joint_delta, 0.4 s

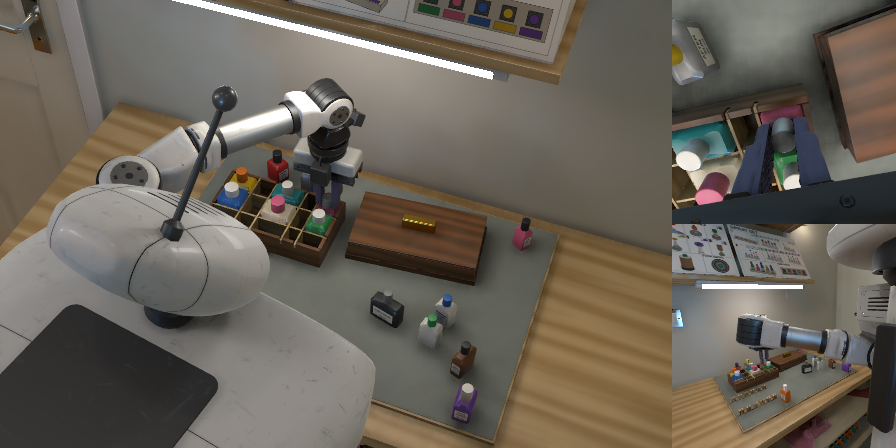R joints -64 102 94 92 78 86 -36, 760 169 79, 0 0 -100, 15 -99 0, 19. Torso joints 620. Base. Camera -230 -414 1303, 58 33 -75, 51 -86 1

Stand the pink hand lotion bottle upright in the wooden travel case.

R500500501500501499500515
